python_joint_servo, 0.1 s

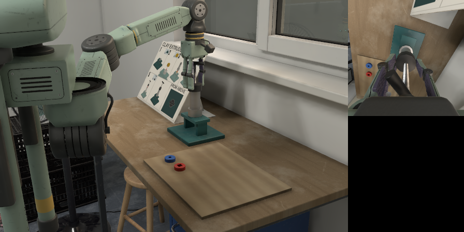R joints -86 106 80 64 79 106 78, 595 489 199, 0 0 -100, 86 52 0, 48. Torso joints 618. Base. Camera 297 -806 540, 16 93 -33, 98 -18 -3
arm.servo_j([-1.510, 1.853, 1.401, 1.119, 1.381, 1.844, 1.368])
arm.gripper.move(0.048)
torso.move(0.618)
base.move(0.000, 0.000, 0.000)

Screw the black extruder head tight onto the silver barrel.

arm.servo_j([-1.507, 1.840, 1.381, 1.119, 1.402, 1.857, 1.816])
arm.gripper.move(0.039)
